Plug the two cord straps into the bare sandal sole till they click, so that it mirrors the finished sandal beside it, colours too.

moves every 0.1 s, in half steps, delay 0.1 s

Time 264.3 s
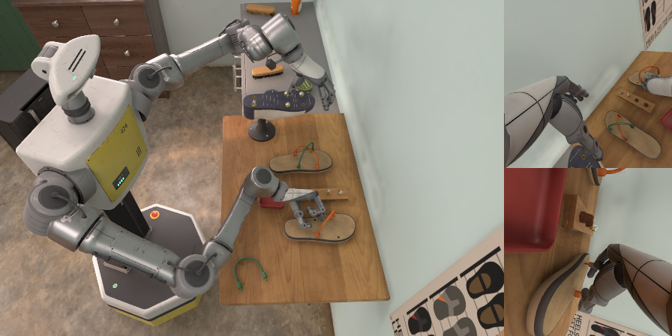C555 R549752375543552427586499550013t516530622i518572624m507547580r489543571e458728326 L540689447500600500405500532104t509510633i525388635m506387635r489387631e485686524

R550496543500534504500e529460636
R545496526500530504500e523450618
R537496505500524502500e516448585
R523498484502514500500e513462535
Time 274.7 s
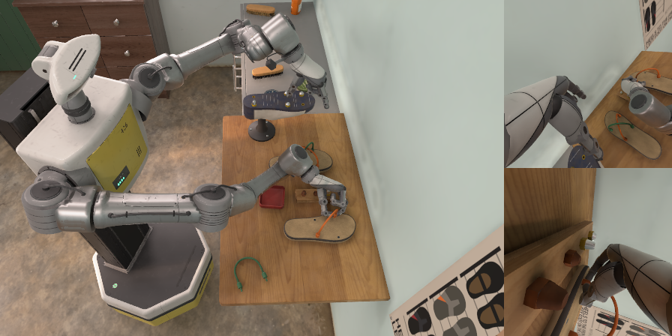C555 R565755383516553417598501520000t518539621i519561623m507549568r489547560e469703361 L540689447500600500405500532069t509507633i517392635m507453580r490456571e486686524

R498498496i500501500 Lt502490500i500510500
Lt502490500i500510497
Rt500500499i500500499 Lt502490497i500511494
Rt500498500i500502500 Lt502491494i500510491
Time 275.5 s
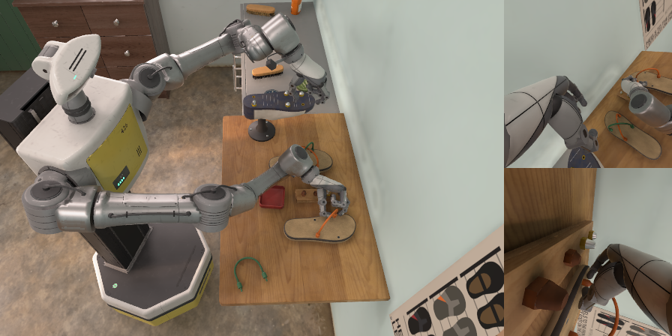C555 R566755382516553417598501520013t516529622i518572623m507547573r489545565e469703361 L540689447500600500405500532029t514482624i517420623m507453580r490456571e486686524

Ri500499500m499500505 Lt501494499i500505500
Rt500501500r500500503 Lt501496500i501505500
Rm500500502 Lt501496500
Lt499503500i500503500
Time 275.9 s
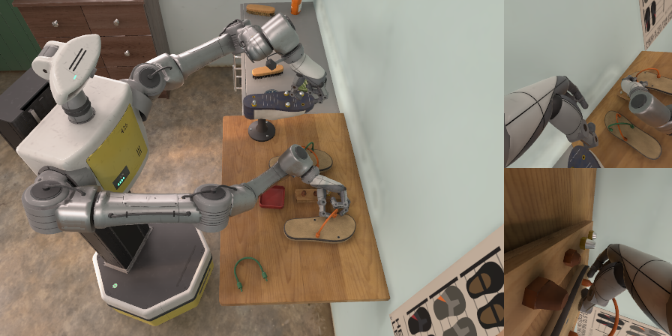C555 R566755382516553417598501520013t516529622i518572623m506547579r489543570e469703361 L540689447500600500405500532019t516475622i517426624m507453580r490456571e486686524

Lt500497499i501507498m500500499r500500499
Lt501498500i499500500m500500501r499500500
Lt500497500i500501500m500500501
R496494500 Lt500498500i499497501
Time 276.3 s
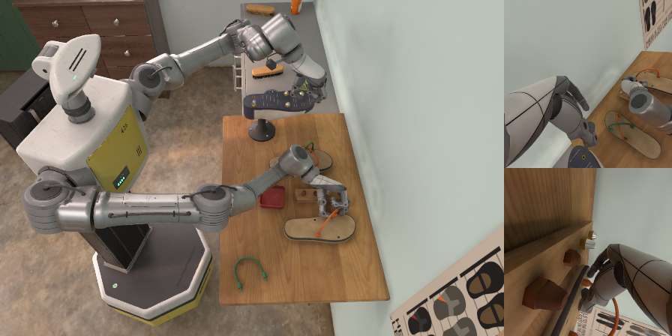C555 R566755382516553417598501520013t516530622i518571623m507547580r489544571e469703361 L540689447500600500405500532014t516472622i518432623m507453580r489456571e486686524

R495480509 Lr501500500
R494462517502502500500 Lr501500500
R492450521502504500500e502468522
R490442519502504500500e506452522
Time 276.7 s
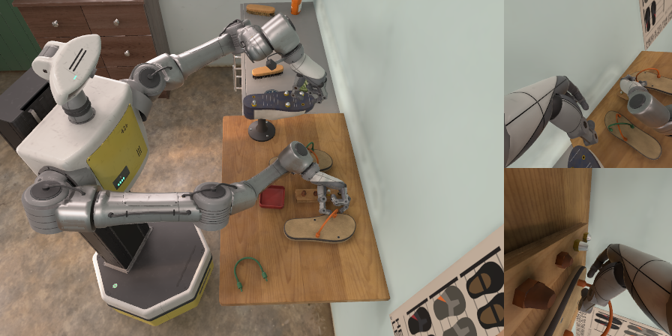C555 R565752384516554417598501519013t516530622i518571623m507547580r489544571e470701361 L540689447500600500405500532014t516471622i518429624m507453581r489456571e486686524

R492430505504506500500e504446504
R494422480506510499500e507448485
R495420448508512499500
R497422422510512499500 L495498494
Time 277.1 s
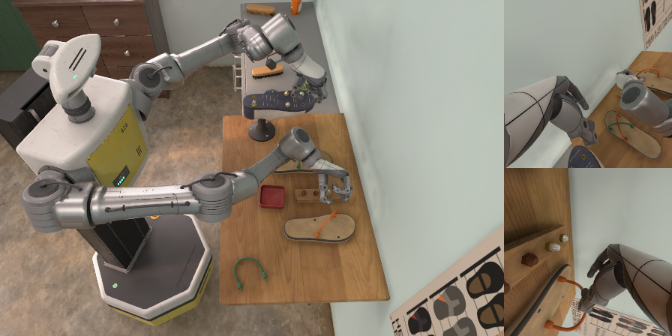C555 R564739385513556418599500515013t516530622i518571623m507547580r489544571e472690360 L540689447500600500405500532014t516471622i518429624m507453581r490456571e486686524

R499422408510514501500 L490506477498496500500
R499424406510514501500 L482516456494492499500
R499424408508514501500e496456442 L473526430492488499500e525522469
R499426410508514501500 L466532413490484499500e529502463
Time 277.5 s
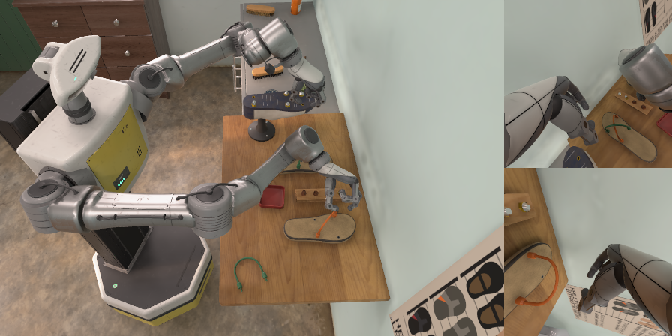C555 R564723369506561421600499506013t516530622i518571623m507547580r489544571e472680344 L539691442500600498404501529014t516471622i518429624m507453581r490456571e487687522

R499424410508514499500e491470451 L460528401488482499500e535502448
R497426408510514499500 L458522398486482497500e540500440
R497426408510514499500 L460512395486482499500e545490427
R499424410508514499500 L460504395486482499500
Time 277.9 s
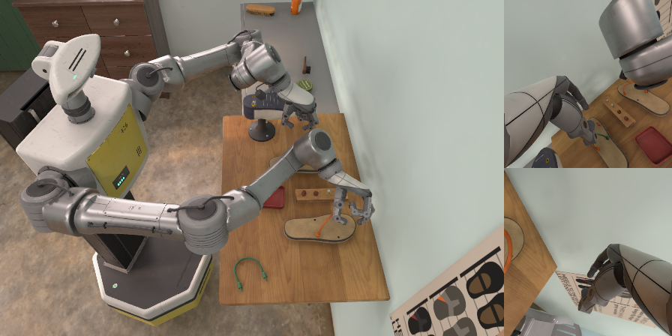C555 R564708350498566425600499497013t516530622i518571623m507547580r489544571e470672332 L531697423502599490401504517013t516470622i518429624m507453581r490456571e495688512

R499424410508512501500 L458500396488482499500
R499422410510512499500 L458498394488482497500e533430425
R497426408510514499500 L458498394488482499500e524400431
R495424410508514499500 L458496398486482499500e518410420
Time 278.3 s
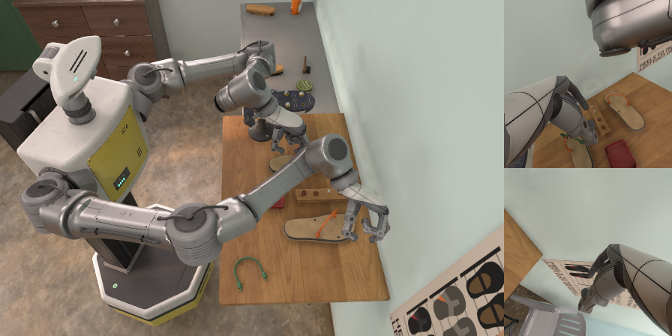C555 R564691329491572431599500486013t516530622i518571623m507547580r489544571e466662322 L523698398506598480400506501013t516470622i518429624m507453581r490456571e504675490

R496432418508512499500 L458498396486482499500e515426404
R499438426508510499500 L462500395486482497500e510434399
R497454444504506500500 L460508397486482497500e506448393
R496466462502504500500 L460518401486480499500e505478389
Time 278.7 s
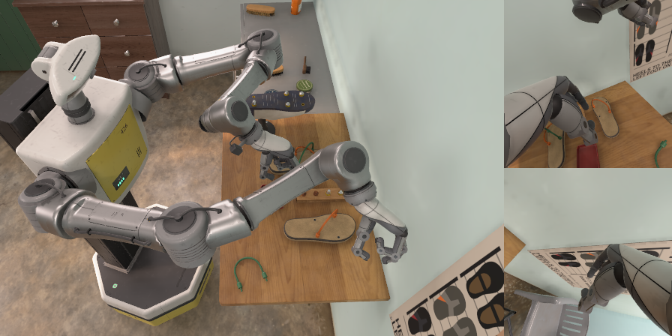C555 R564678313485576437598501478013t516530622i518571623m507547580r489544571e464656321 L514699375510596472401506487013t516470622i518429624m507453581r490456571e507661469

R496482482 L461540409486480499500e506514391
R497492494500502498500 L466564421484480498500
L474584436484480498500
L477594448486482497500
